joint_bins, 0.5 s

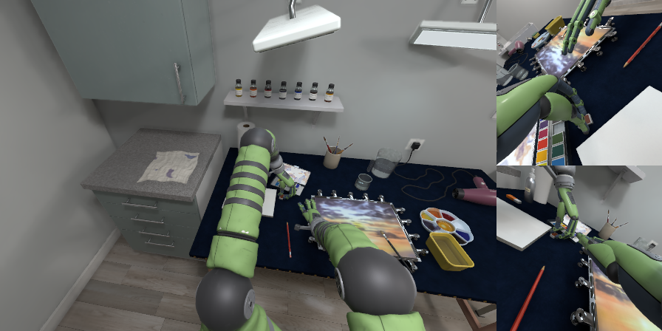R joints -64 81 -22 80 -10 -11 27, 524 398 42, 10 19 -98, 70 69 20, 31, tips 63 122 85, 27 162 112, 4 173 119. L joints 38 51 -13 71 34 56 -123, 571 623 19, -5 7 -100, -56 83 9, 16, tips 15 -26 146, 23 -56 143, 6 -58 144. Torso joints 508. Camera 18 76 852, 41 65 -64, 85 -53 0

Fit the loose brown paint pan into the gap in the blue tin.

132 135 131 112 125 138 126 67 128 128 128 128 128 128 128 128 128 127 124 127 130 127 130 130 2 128 128 128 128 128 128 128 128 128 128
